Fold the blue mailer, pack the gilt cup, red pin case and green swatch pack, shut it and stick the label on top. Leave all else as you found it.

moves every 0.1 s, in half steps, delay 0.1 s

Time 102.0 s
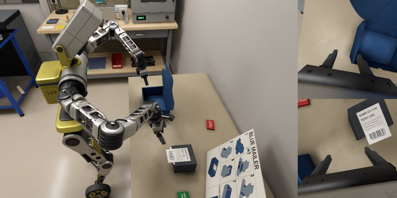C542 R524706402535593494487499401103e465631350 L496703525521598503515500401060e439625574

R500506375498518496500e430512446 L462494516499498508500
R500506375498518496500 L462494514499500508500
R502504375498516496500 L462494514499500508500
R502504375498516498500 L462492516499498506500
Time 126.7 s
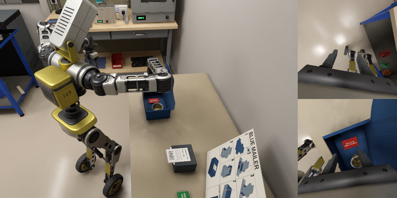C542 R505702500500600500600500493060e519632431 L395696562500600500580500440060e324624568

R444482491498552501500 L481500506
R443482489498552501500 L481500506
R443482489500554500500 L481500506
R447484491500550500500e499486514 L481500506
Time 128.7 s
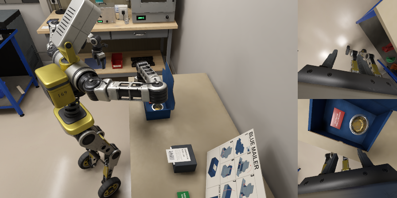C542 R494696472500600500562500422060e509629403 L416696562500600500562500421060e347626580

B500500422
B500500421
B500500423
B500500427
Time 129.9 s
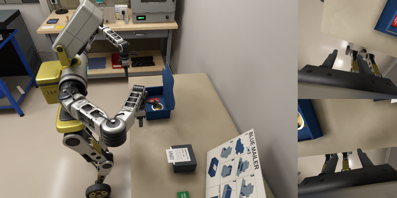C542 R489696424500600500520500402060e471629356 L460696540500600500519500402060e408626587

hold
hold
hold
R526506455499520496523
R554510408495540493500
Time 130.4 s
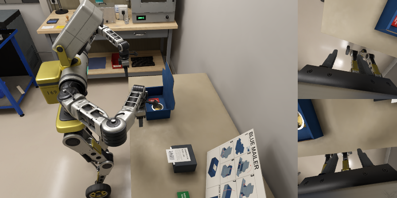C542 R492696421501600499514499401074e469629354 L460696540500600500519500402060e408626587

R565512385495550491500
R565512387495550491500
R564512389495550491500
R564512389493548489500e465504475
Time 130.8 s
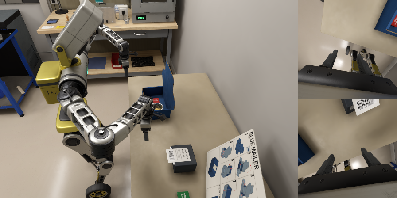C542 R505699397505600495478496403083e458633344 L460696540500600500519500402060e408626587

R562512387493548489500e476500485
R562512387493550491500
R562512387493550491500
R564512389493548489500
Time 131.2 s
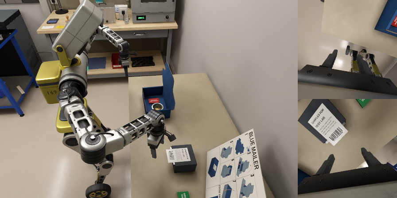C542 R517701376508599488448494415083e454633342 L460696540500600500519500402060e408626587

R564516391495548489500
R562522393495548491500
R564530393493548491500
R563536397493548489500e547512530
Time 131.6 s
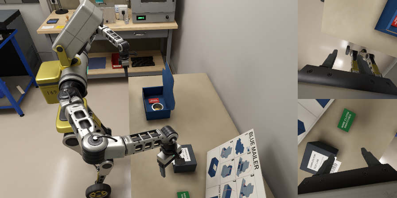C542 R530705352509598481421496439083e459636344 L460696540500600500519500402060e408626587

R558538408493544489500e548512538
R553536418495540491500e552522549
R540528438497530494500e547524546
R522514470497514496500e529510528
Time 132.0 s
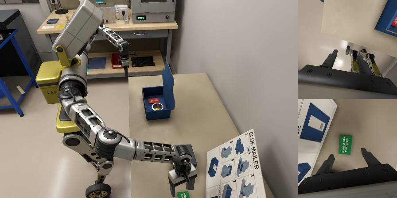C542 R542714331507596475405499469083e469640354 L460696540500600500519500402060e408626587

Re507504507
hold
hold
hold
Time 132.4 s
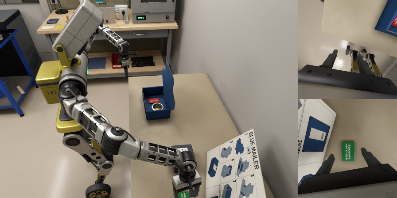C542 R543714330508596473404500470083e470640355 L460696540500600500519500402060e408626587

hold
hold
R502502502
hold
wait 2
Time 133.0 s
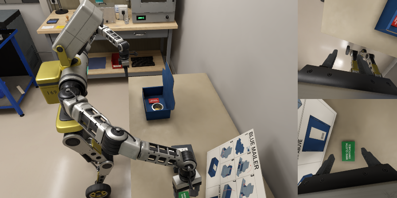C542 R543714331508596473405500470083e470640355 L460696540500600500519500402060e408626587

R497530512500518500500
R493560521500532500500
R496566518500524500500
R497552506500510500500
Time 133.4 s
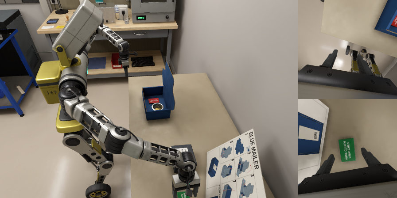C542 R542724334504596472401500485083e473645359 L460696540500600500519500402060e408626587

R498538500
R500526500500500500461
R502512500
hold
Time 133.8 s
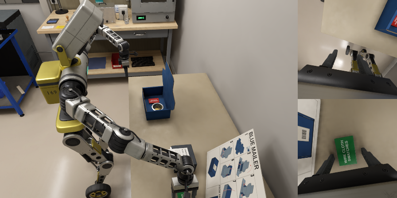C542 R542729334504596472401500486083e475649362 L460696540500600500519500402060e408626587

hold
hold
hold
hold
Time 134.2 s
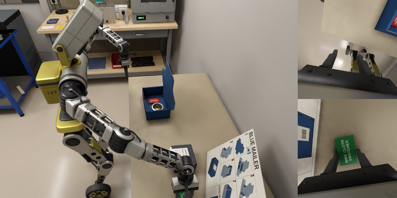C542 R542729334504596473401500486054e475649362 L460696540500600500519500402060e408626587

hold
R495448507500496500500e484454470
R487398521500492500500
R475384539502484500500
R469402559502474500500
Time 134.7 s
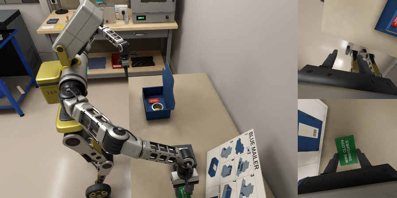C542 R539711340507596473403501477054e468638352 L460696540500600500519500402060e408626587

R468422581500470502500
R468440597500468502500
R470458613500468502500e485480490
R473472622500468500500e502484502
